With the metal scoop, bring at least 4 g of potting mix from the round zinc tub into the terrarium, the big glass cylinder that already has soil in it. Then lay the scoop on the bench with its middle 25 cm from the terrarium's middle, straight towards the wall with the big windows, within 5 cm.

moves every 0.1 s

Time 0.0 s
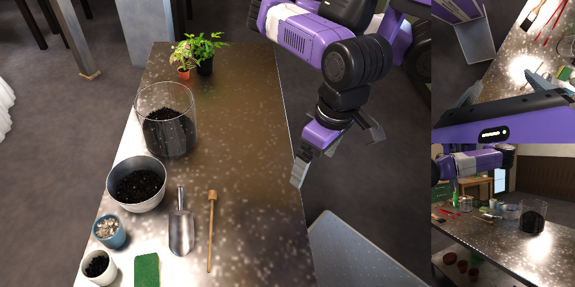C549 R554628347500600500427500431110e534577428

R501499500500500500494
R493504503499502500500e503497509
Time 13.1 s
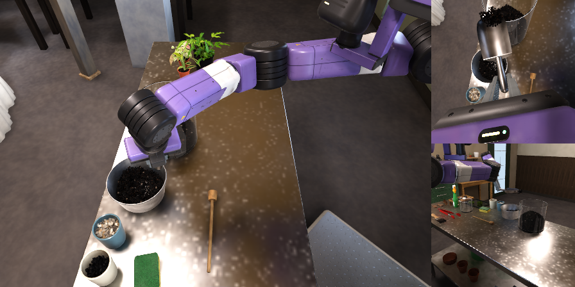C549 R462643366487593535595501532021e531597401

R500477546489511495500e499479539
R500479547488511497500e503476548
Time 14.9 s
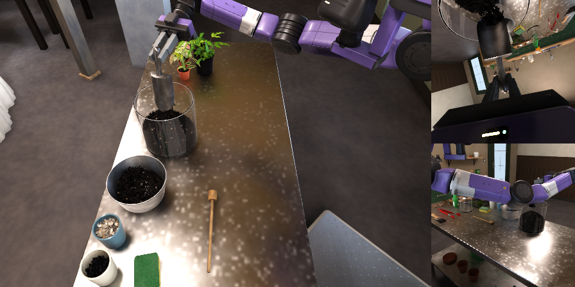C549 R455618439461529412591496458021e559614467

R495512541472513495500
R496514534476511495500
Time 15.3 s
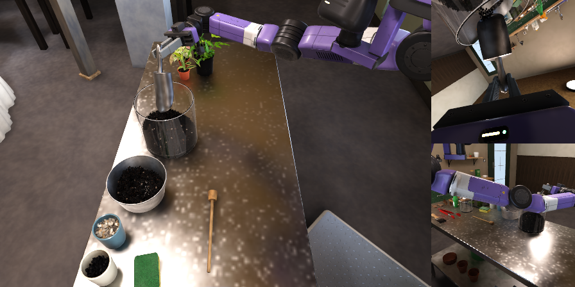C549 R453625455447499415581470449021e560618465

R500502506
hold
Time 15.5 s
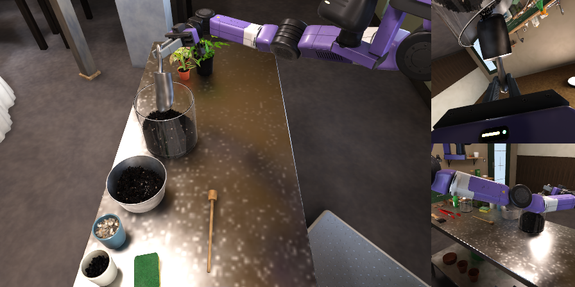C549 R453625456446498416581469450021e559618465

R501498499500500500500
hold
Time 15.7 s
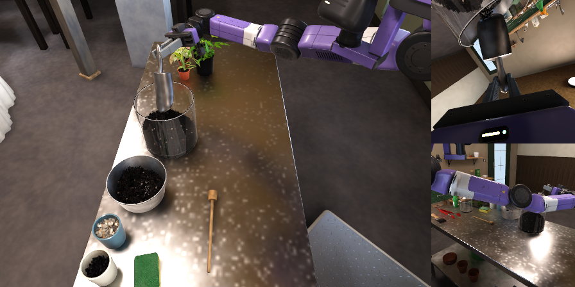C549 R453626456446498416580469450021e559617465

hold
hold
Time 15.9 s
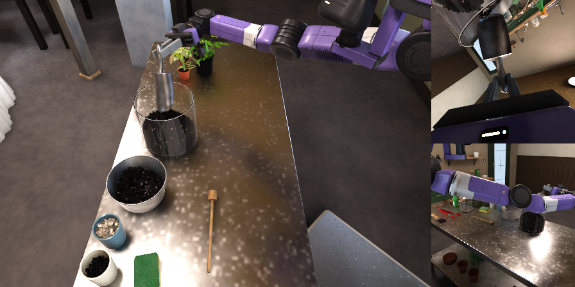C549 R453626456446498416580469449021e559618465

hold
hold
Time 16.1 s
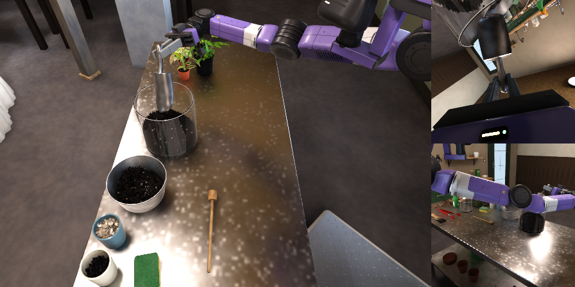C549 R453625456446498416580469450021e559618465

R501498498
R501498498499500500500
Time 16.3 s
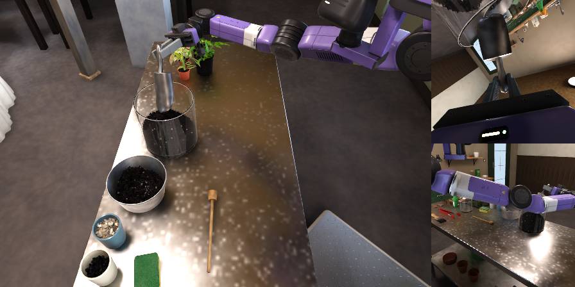C549 R453625456446498416580469450021e559618465

R501498499
hold
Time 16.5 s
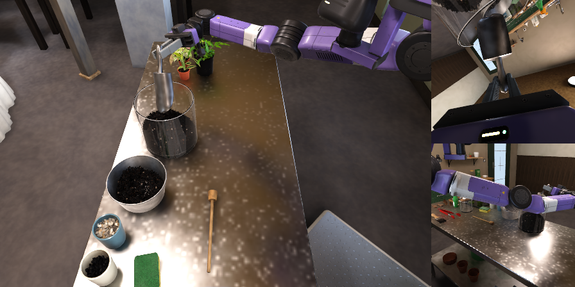C549 R453625456446498416580468450021e560618465

hold
hold
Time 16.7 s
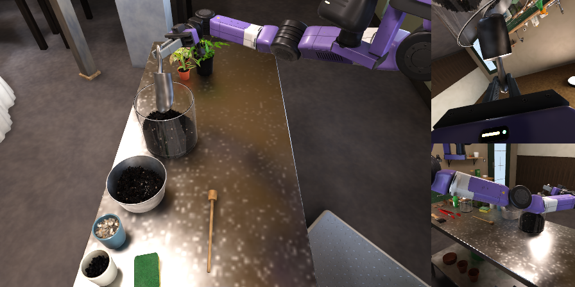C549 R453625456446498416580468450021e559618465

R502485493505498502500
R504470487511495505500
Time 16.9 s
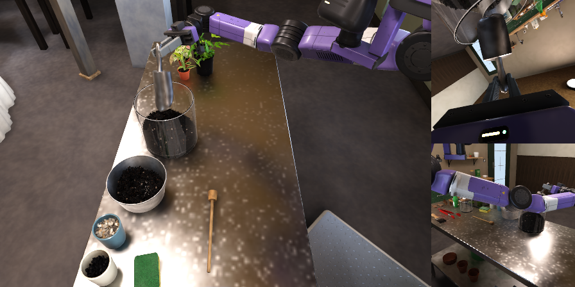C549 R453621454448501414582473450021e560619465

R505459480516493506500
R507453474519492506500
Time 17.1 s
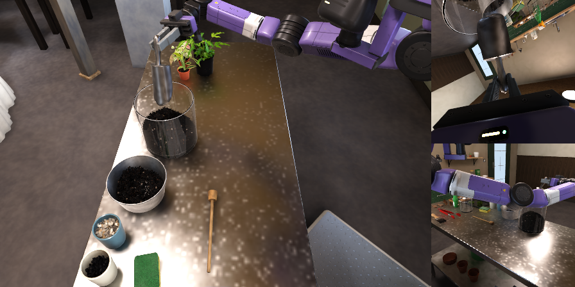C549 R454613449453510412586483452021e560615467

R511453469523491505500e498477508
R518458466526490503500e499474508
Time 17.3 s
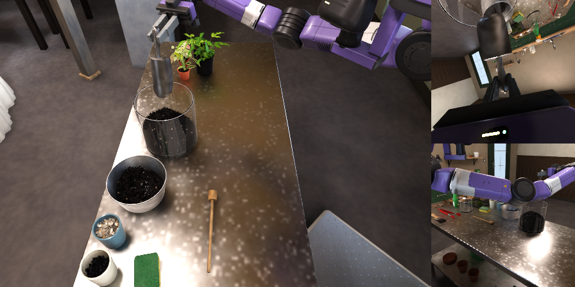C549 R457603442458525413590495456021e560611469

R529471464529490501500e506478512
R540486464531491499500e513483516
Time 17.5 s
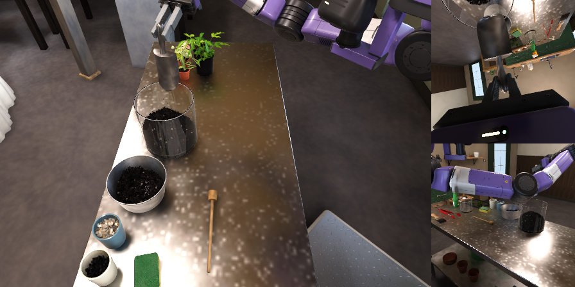C549 R464598434464545418592504462021e562605472

R547503466530493496500e518490517
R550516470529495494500e516492515
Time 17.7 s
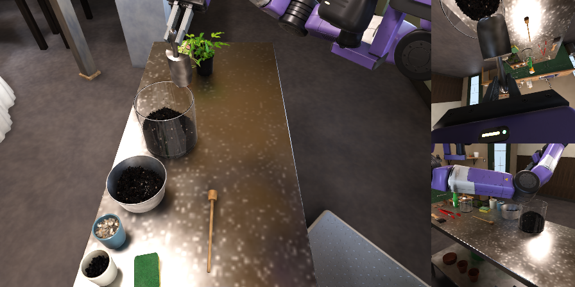C549 R474600427469564429594509467021e565603476

R550527474528496491500e512491511
R548534477527497489500e507485508
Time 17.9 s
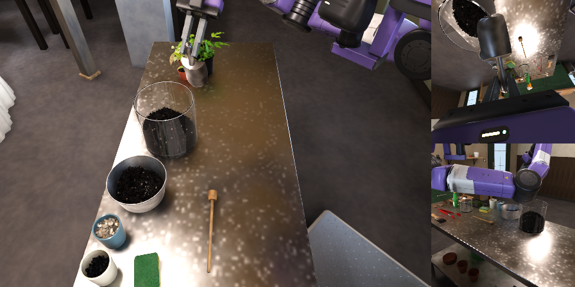C549 R484607422475579444595509471021e568601478

R543541481526499487500e505475507
R537548485525500486500e500469503
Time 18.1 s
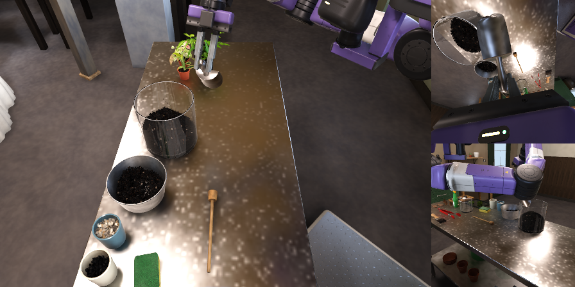C549 R493616418484591461596506473021e570597480

R531553489523501486500e495474498
R526555492520501487500e490484493
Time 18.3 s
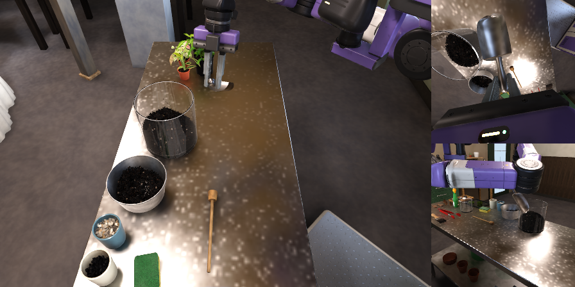C549 R499629416493597477596501473021e569591480

R521556495518502488500e487485490
R516557497517502489500e482493486
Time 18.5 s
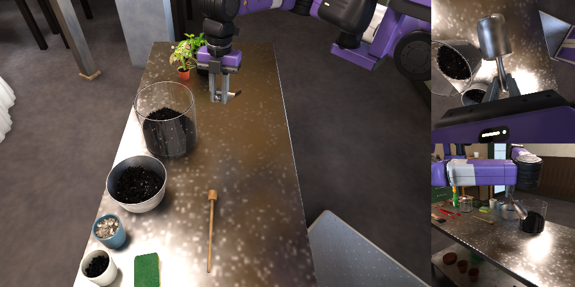C549 R503642415501599490596496471021e567588478

R512557498515502491500
R510558499514502492500
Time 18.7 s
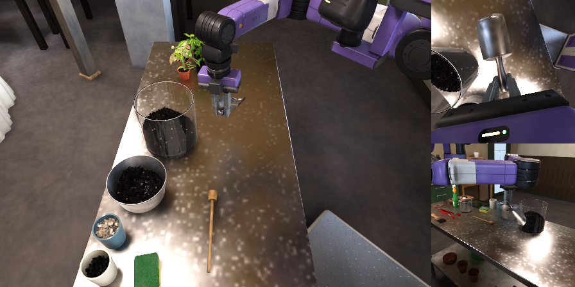C549 R506655415508600501595493469021e562589474

R510557501513502492500
R510555502512502492500
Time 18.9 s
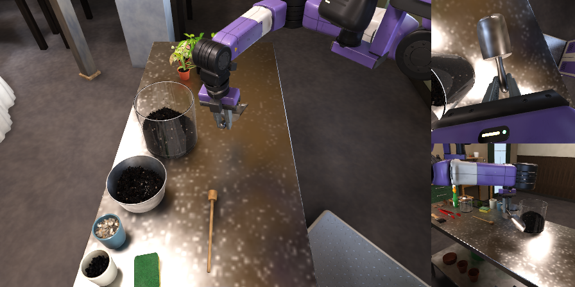C549 R508668415514598510594490467021e558593470

R510552503512503493500
R509550504511503494500
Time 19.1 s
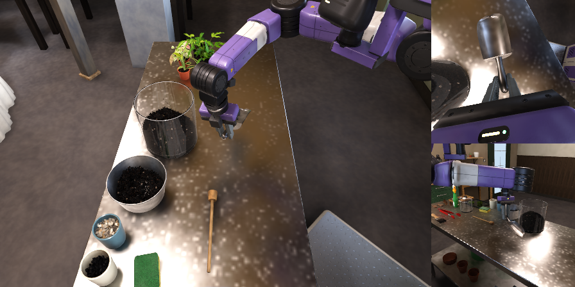C549 R509677416519597516593488464021e554598466

R508546504509502495500
R507542503507501495500
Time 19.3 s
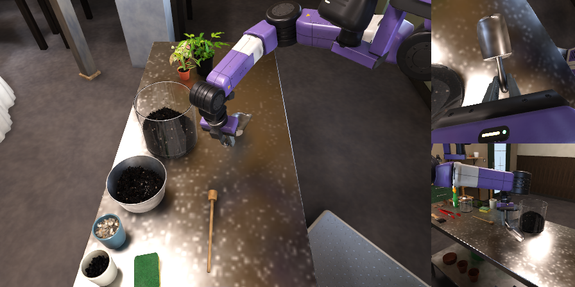C549 R511687417523595523592487462021e552603462

R504536502
R502530501
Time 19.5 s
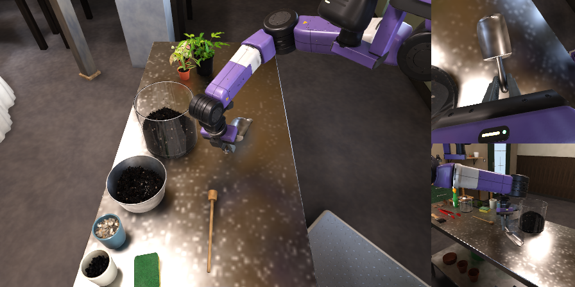C549 R511698417526593525591485461021e550607458

R501520500
R501511499501500500500
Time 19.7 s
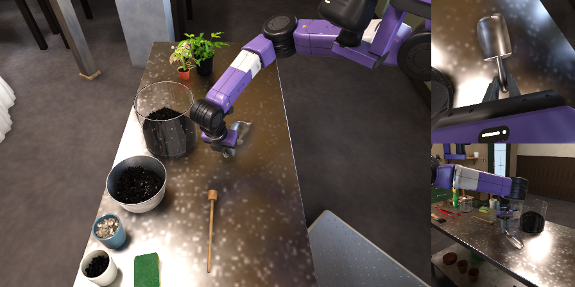C549 R512702417526593526591485461021e551610458

R500503500
hold
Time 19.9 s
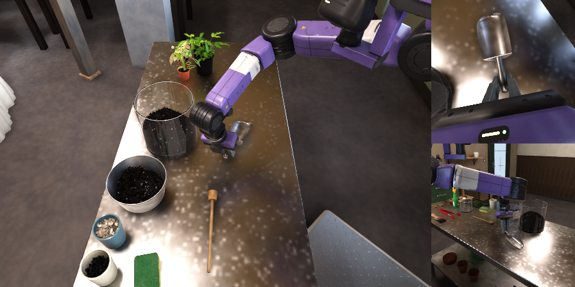C549 R511703417526593527591486461021e550611456

hold
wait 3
R501499501
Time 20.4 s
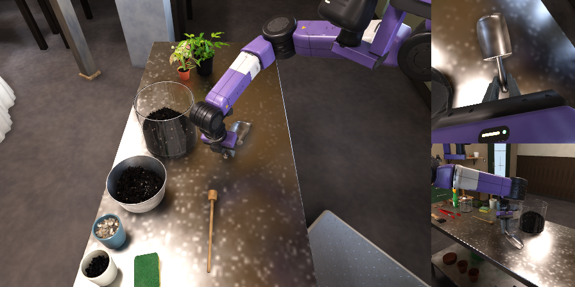C549 R511703417526593526591486461021e550611457

hold
hold
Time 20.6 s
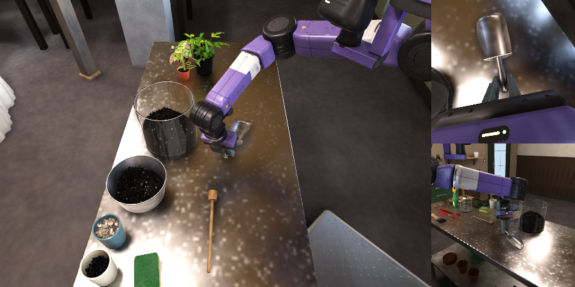C549 R511703417526593526591486461021e550611457

hold
R501499500500501501528
R501498499e502503502
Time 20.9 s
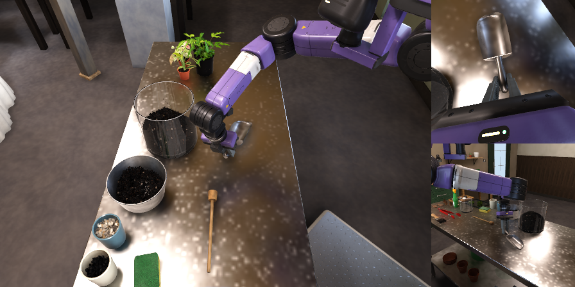C549 R511703417526593526591486461021e550611457

R501489499
R501478499500500500522
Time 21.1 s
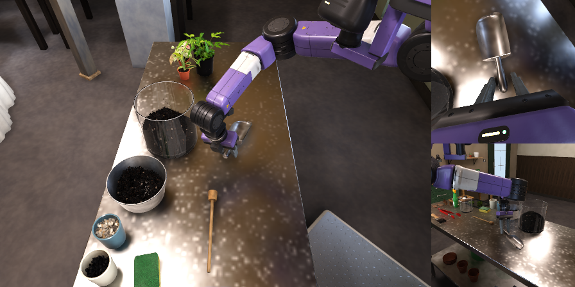C549 R511701417525593526591486460050e551611457

R500466497
R499459494500500500508
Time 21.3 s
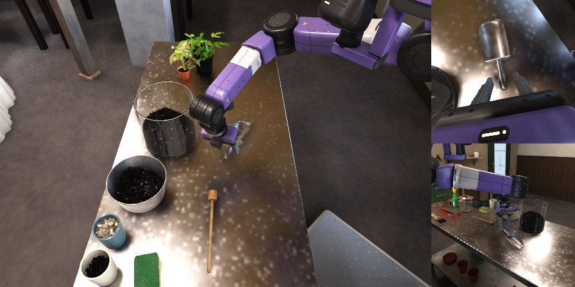C549 R511694417525593526591487460053e550607458

R496453490
R495452487500500500505e491463495
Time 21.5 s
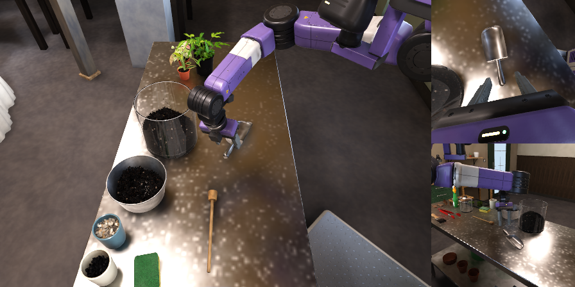C549 R510685415525593526591487460061e549602458

R496457487e490458492
R497465490500500499500
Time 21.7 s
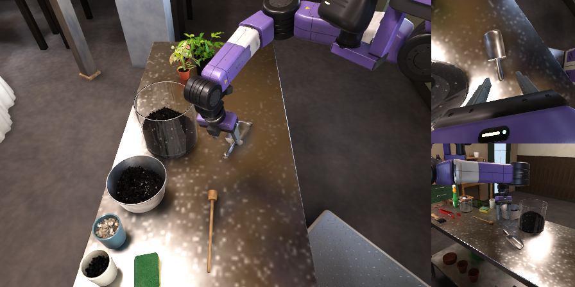C549 R509675412525593526591487461066e547592457

R499480494
Re498485497
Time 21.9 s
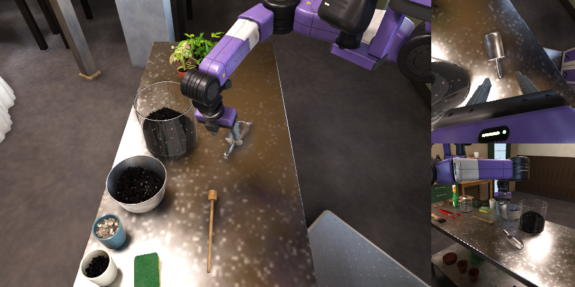C549 R509670410525593526591486461066e546589455

Re499488498
R501498501
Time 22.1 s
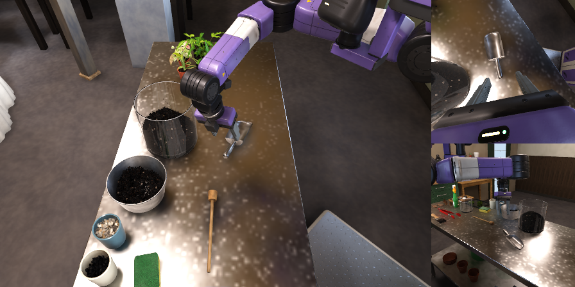C549 R509670410526593526591486461066e546587455

hold
hold
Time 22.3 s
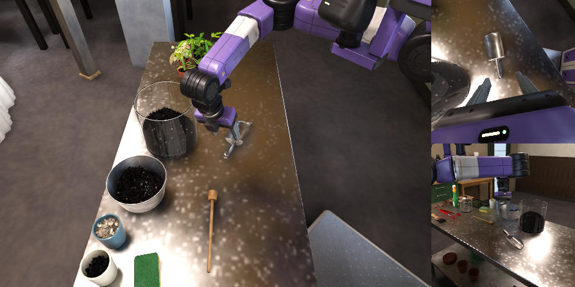C549 R509670410526593526591486461066e546586455

R501499500
hold
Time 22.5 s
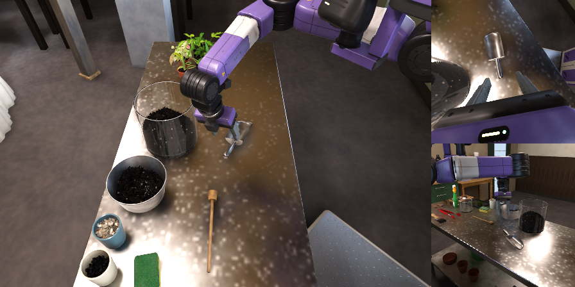C549 R509670410526593526591486461066e546586455

hold
hold
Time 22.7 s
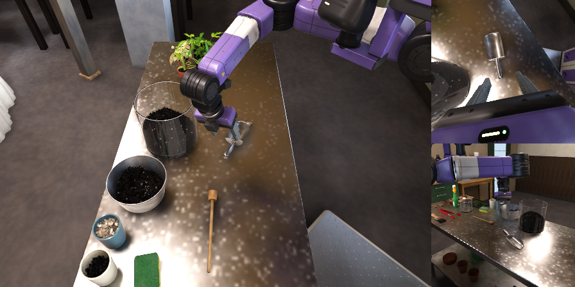C549 R508670410526593526591486461066e545586455

hold
hold
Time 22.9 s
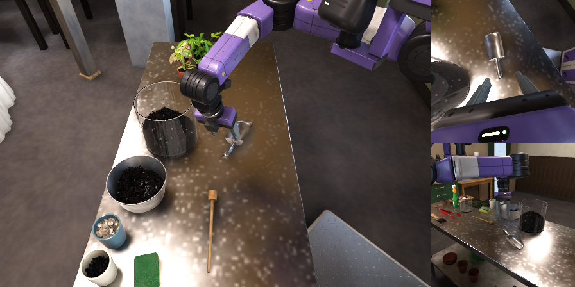C549 R508670410526593526591486461066e545586455

done
